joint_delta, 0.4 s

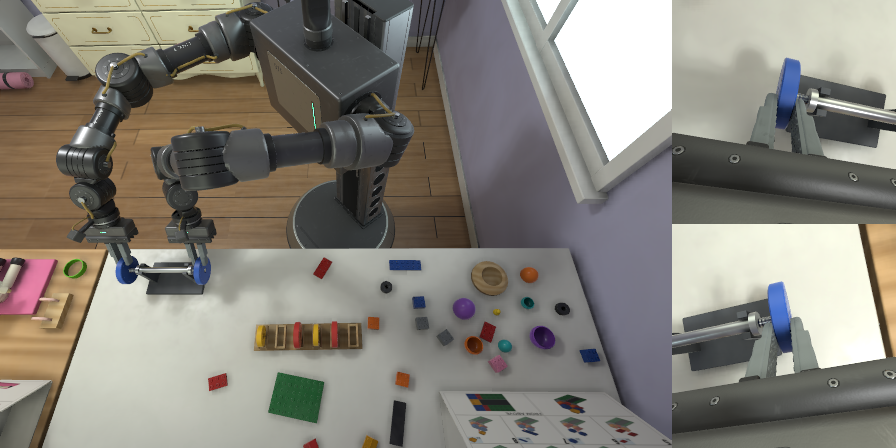R joints 92 11 -103 57 -46 9 -88, 737 -43 854, 34 42 -84, 77 -63 0, 16. L joints 110 -13 -130 89 -74 4 57, 571 94 853, 34 42 -84, 77 -63 0, 16. Torso joints 642. Base. Camera 456 584 1692, -26 -36 -90, -78 63 -2

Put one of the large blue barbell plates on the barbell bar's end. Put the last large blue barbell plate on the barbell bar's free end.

R500507512551495465528484 L491479492439503517463484 B500500500
